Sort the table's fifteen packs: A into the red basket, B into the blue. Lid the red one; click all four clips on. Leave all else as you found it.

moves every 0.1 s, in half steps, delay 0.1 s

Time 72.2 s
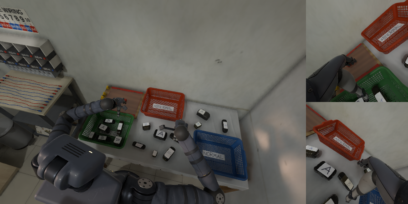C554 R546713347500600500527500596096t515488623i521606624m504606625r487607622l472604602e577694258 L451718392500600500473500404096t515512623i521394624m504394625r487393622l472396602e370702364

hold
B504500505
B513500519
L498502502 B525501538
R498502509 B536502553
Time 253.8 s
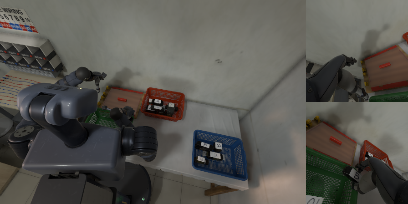C554 R466721378499600498544502590039t516524624i523588629m507567626r490543556l478542551e503721313 L417682418500600500500500400096t515512623i521394624m504394625r487393622l472396602e347666369

R613498502500524500500
R610498500500524498500e536496466
R610500500500524498500e512500457
R611500496500526498500e510500459
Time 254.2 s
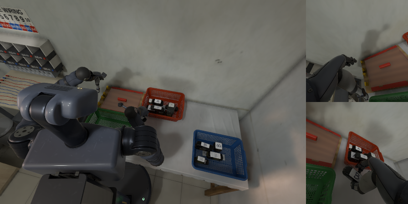C554 R490721378498600498559502581039t516524624i523588629m507567626r490543556l478542551e513720306 L417682418500600500500500400096t515512623i521394624m504394625r487393622l472396602e347666369

R611500492500526498500e524496467
R610500488502526498500e535492471
R611500484502526498500
R610500478500526500500
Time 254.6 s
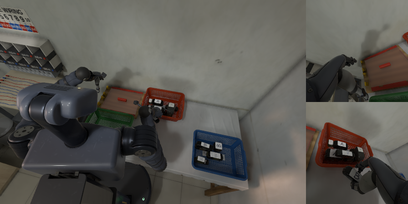C554 R514721377498600499573502568039t516524624i523588629m507567626r490543556l478542551e518719298 L417682418500600500500500400096t515512623i521394624m504394625r487393622l472396602e347666369

R609500472500526500500
R606500467500526498500
R605498463500526498500i500503499m499487495
R602500459500526498500e522488467
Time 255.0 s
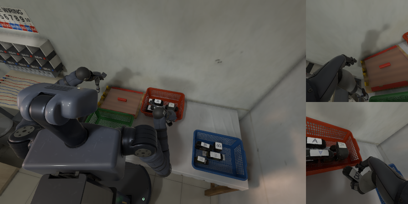C554 R537722371498600499585502553039t516524624i523588629m507567626r490543556l478542551e523717291 L417682418500600500500500400096t515512623i521394624m504394625r487393622l472396602e347666369

R601500453500526500500e520486466
R598500448500526500500e514488467
R597500442500526498500e516486466
R592498441500524498500e521482461
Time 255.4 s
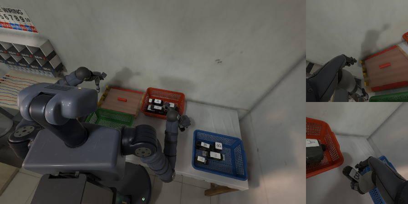C554 R559722361497600499593503536038t516524624i522587629m506566626r490543556l478542551e527714284 L417682418500600500500500400096t515512623i521394624m504394625r487393622l472396602e347666369

R589498437500524498500e517482464
R588500431500524498500
R586500428500524500500
R583500426500524500500
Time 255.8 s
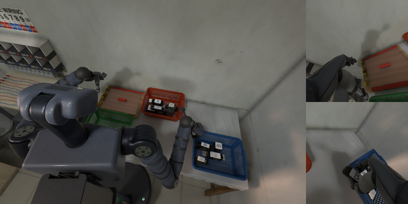C554 R579722348497600500598503518038t516524624i522587629m506566626r490543556l478542551e530711277 L417682418500600500500500400096t515512623i521394624m504394625r487393622l472396602e347666369

R583498426500522498500
R583500426500522498500
R583500426498522498500e517484482
R583500426498520498500e521482484
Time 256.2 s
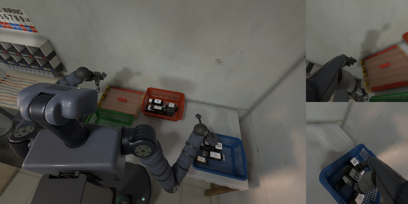C554 R597722332497600501600503501038t516524624i522587629m506566626r490543556l478542551e531709273 L417682418500600500500500400096t515512623i521394624m504394625r487393622l472396602e347666369

R583500424500520500500e522482487
R581506427500520500500e521484492
R579516427500518498500e519486494
R573536435500514498500e511492496
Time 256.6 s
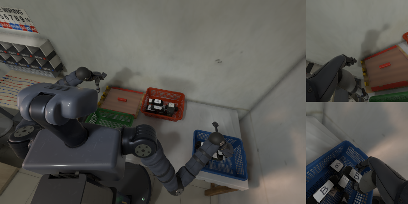C554 R615722316496600501599504486038t516524624i522587629m506566626r490543556l478542551e536705270 L417682418500600500500500400096t515512623i521394624m504394625r487393622l472396602e347666369

R559562447500510498500e502498498
R538580466500506498500
R515588485
R502580498
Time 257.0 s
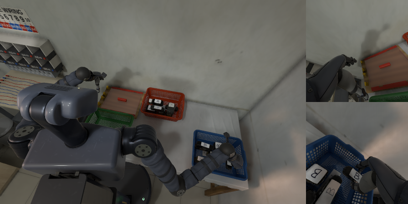C554 R628734304497600501598503479038t516524624i522587629m506566626r490543556l478542551e537704270 L417682418500600500500500400096t515512623i521394624m504394625r487393622l472396602e347666369

R498568502
R498552502
R498538500
R498524500
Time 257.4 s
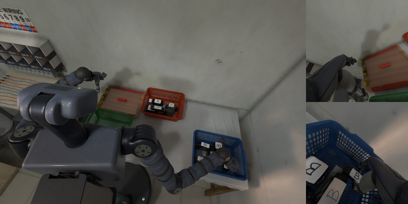C554 R628749304497600501598503478038t516524624i522587629m506566626r490543556l478542551e533707272 L417682418500600500500500400096t515512623i521394624m504394625r487393622l472396602e347666369

hold
Rt498513497
R500502500
hold
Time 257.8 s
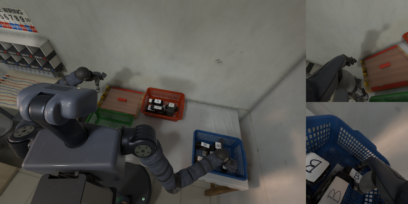C554 R628752304498600501598502478038t516524624i522587629m506566626r490543556l478542551e533708272 L417682418500600500500500400096t515512623i521394624m504394625r487393622l472396602e347666369

Rt499507499i500502500m500493498 L491498494
R500502500t501500500i500501500m500499500 L475496485500502500500
R500504500t500499500i500502500m500501500 L454494472
Rt500498500m500503500 L438492463500504500500
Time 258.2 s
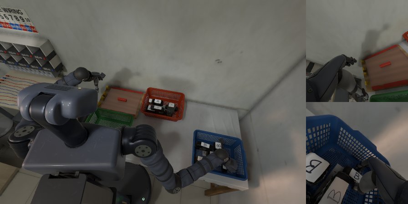C554 R628752304498600501598502478039t515523624i522587629m507567626r490543556l478542551e533708272 L414681417500600500500500400096t515512623i521394624m504394625r487393622l472396602e344666367

Rt500497500 L424490456500506500500
Rm500502500 L415488450500506500500
R500492500i500502500 L407488445500508500500
R500472500i501503500 L405488443498508500500
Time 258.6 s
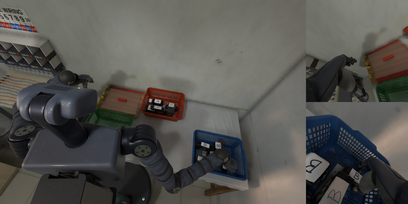C554 R628752304498600501598502478044t516520624i522587629m507570626r490543556l478542551e533708272 L398680408500600501496501400096t515512623i521394624m504394625r487393622l472396602e329665355

R500446500t500498500i501504500m500502500r500500501l500500501 L405488443498508500500
R496426503t500493500i501509498m500510499r500500503l501498503 L406488445500508500500
R484416513t500493500i501510498m500512499r500499503l501497504e516486487 L404488446500508500500
R469412527r500498507l500499504 L403488444498508500500
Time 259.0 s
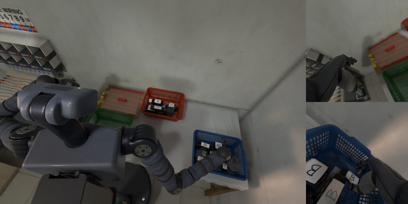C554 R628742304498600501598502478051t516517624i523592628m507573626r490542557l478541552e534706271 L378677396500600501490501400096t515512623i521394624m504394625r487393622l472396602e310657332

R453422542498494500500i500502499l500499503 L405488443498508500500
R438440557498488500500t500499500i500499499r500500504 L407488445500508500500e492352334
R425460566500484502500i500498499r500500502l500500502 L410486449500506500500
R420476571500482502500i500495499r500500502 L413486452500504498500
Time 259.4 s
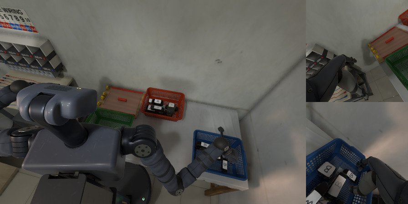C554 R618725313498600500598502483063t515512624i523598626m507583625r490540564l478539557e535705270 L358675384499600500483500401096t515512623i521394624m504394625r487393622l472396602e302631298

R419488573500480502500i500494500l501500502 L424492458500504498500
R417496576500480502500i500493500 L436496466
R417500574500478502500i500494500e487510509 L454506474500502500500
R417502574500478502500i500493500l500500501 L473518485
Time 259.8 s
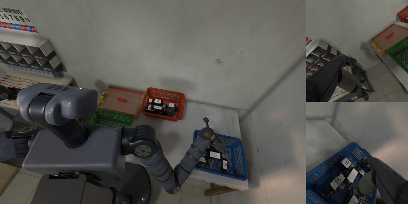C554 R601721328498600500600502496060t515512624i523592626m507583625r490540566l479539559e531708272 L342673375501600500481500402096t515512623i521394624m504394625r487393622l472396602e309616276

R419500573500478500500i500494500 L486518493
R419500575500476500500i500495500 L495510497
R419500573500476502500
R416500572500476502500
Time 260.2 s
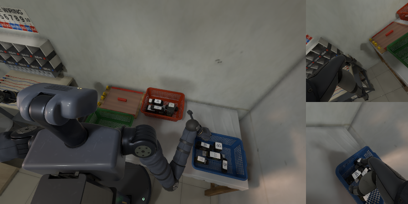C554 R583721344499600499599502513057t515512624i523584625m507583625r490540566l479539559e529711276 L338676372500600500480500402096t515512623i521394624m504394625r487393622l472396602e311615273

R416500572500476502500e504508530
R416500570500476500500
R416500570500474500500
R414502568500474502500
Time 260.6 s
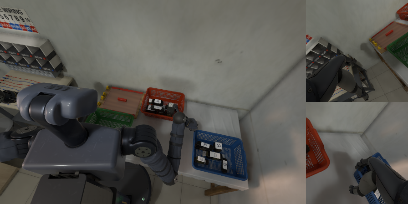C554 R565721359499600499595502530056t515512624i523583625m507583625r490540566l479539560e530713283 L338676372500600500480500402096t515512623i521394624m504394625r487393622l472396602e310614273

R413500566502474502500
R413500566502474502500
R413500564500474502500
R411500563500474500500e493508558
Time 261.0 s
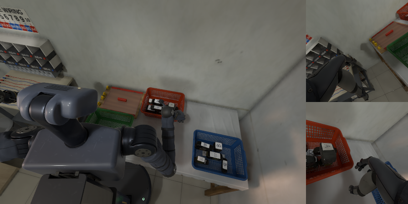C554 R546721374499600499588502548056t515512624i523583625m507583625r490540566l479539560e528715293 L338676372500600500480500402096t515512623i521394624m504394625r487393622l472396602e310614273

R411500563500474500500e489506559
R411500563500474502500e481506559
R408500561500474502500e473504558
R408500559500476502500e469504559
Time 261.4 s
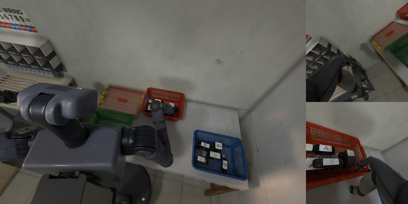C554 R527721387499600498577502564056t515512624i523583625m507583625r490540566l479539560e526716306 L338676372500600500480500402096t515512623i521394624m504394625r487393622l472396602e310615273

R407500557500476502500
R407500557502476500500
R407500555502476500500
R405500554500476502500
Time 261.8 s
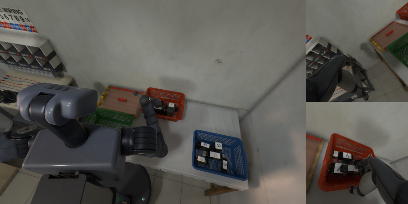C554 R507722400499600498564502577056t515512624i523583625m507583625r490540566l479539560e518717319 L338676372500600500480500402096t515512623i521394624m504394625r487393622l472396602e310615273

R405500554500476502500e475486558
R405500554500476502500e490478563
R407500553500478502500e495472568
R405500554502478502500e492468571
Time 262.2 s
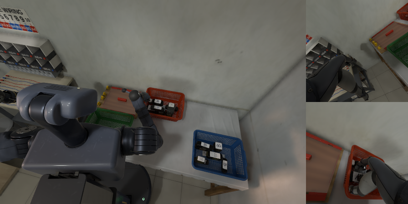C554 R487722412500600498549502587056t515512624i523583625m507583625r490540566l479539560e512714332 L338676372500600500480500402096t515512623i521394624m504394625r487393622l472396602e310614273

R404500552502478502500e494460575
R404500552500480502500e493452577
R409502553500482502500e479454569
R409510553500482502500e456464554
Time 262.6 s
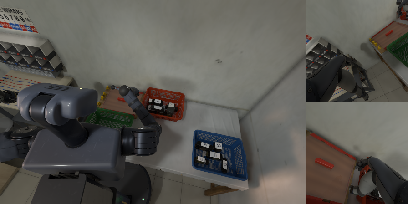C554 R466722423500600498535501594056t515512624i523583625m507583625r490540566l479539560e510705348 L338676372500600500480500402096t515512623i521394624m504394625r487393622l472396602e310615273

R412522548500484502500
R423534542500488502500
R443544532500492502500
R465552519502496502500 L500500500
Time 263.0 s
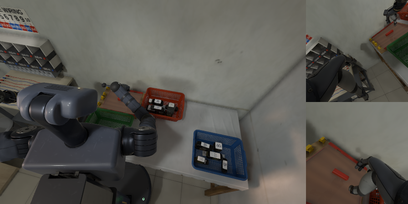C554 R447726434500600498524502597056t515512624i523583625m507583625r490540566l479539560e499699357 L338676372500600500480500402096t515512623i521394624m504394625r487393622l472396602e310614273

R482550512
R493542504
R498526500
R500512500
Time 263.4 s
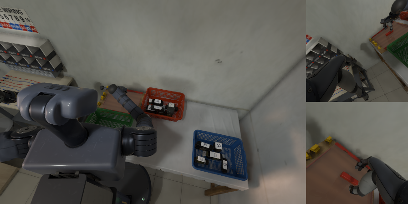C554 R442736437500600499522501598056t515512624i523583625m507583625r490540566l479539560e494700357 L338676373500600500480500402096t515512623i521394624m504394625r487393622l472396602e310615273

R500504500
hold
hold
hold
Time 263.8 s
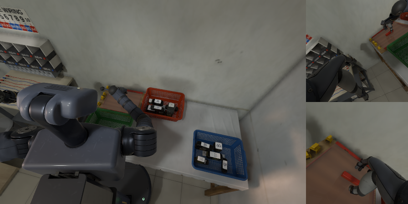C554 R442737437500600499522501598056t515512624i523583625m507583625r490540566l479539560e494700356 L338676372500600500480500402096t515512623i521394624m504394625r487393622l472396602e310615273

hold
R502514500t500503500i500496500m500496500
R504528499t500504500i500495500m500495500
R504534499t500504500i500495500m500495500
R502530500t500504500i500495500m500495500
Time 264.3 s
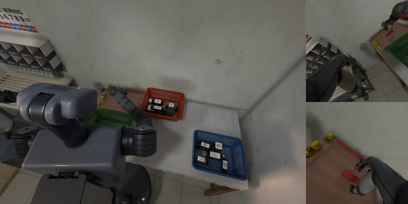C554 R442741437500600499522501598049t516515624i523579625m507579625r490540566l479539560e494701356 L338676372500600500480500402096t515512623i521394624m504394625r487393622l472396602e310615273

R500524500t499504500i500495500m500495500
R502518500t499504500i500495500m500495500
Rt500504500i500495500m500495500
R500502500t500504500i500495500m500495500
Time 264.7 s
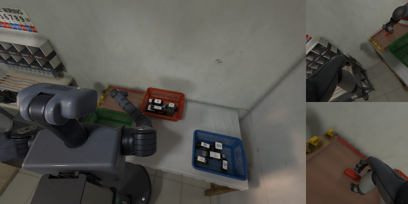C554 R442746437500600499522501598039t515519624i523573625m507573625r490540566l479539560e494702355 L338676372500600500480500402096t515512623i521394624m504394625r487393622l472396602e310615273

Rt500504500i500495500m500495500
Rt500504500i500495500m500495500
Rt500505500i500495500m500495500
Rt500505500i500495500m500495500
